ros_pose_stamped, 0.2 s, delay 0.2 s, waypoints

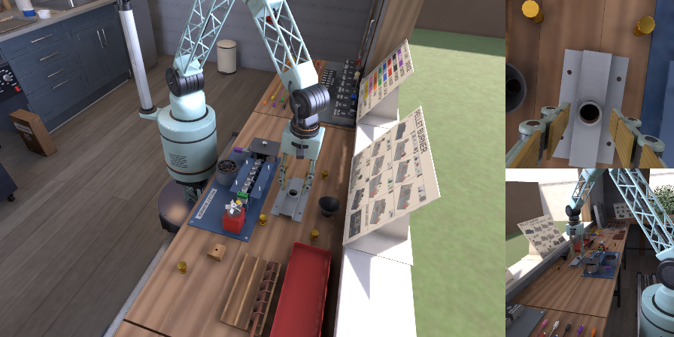R -377 -628 72, 0 0 -100, 4 100 0, 60. Base. Camera -1151 -692 823, 72 21 -66, 30 -95 3
pose: {position: {x: -0.3769, y: -0.6277, z: 0.0725}, orientation: {x: -0.019, y: -1.000, z: 0.001, w: 0.002}}
gripper: {position: 0.0602}
base: {forward: 0.0000, left: 0.0000, turn_left: 0.000}

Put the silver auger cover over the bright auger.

pose: {position: {x: -0.3770, y: -0.6276, z: 0.0690}, orientation: {x: -0.019, y: -1.000, z: 0.003, w: 0.001}}
base: {forward: -0.0005, left: 0.0000, turn_left: 0.000}
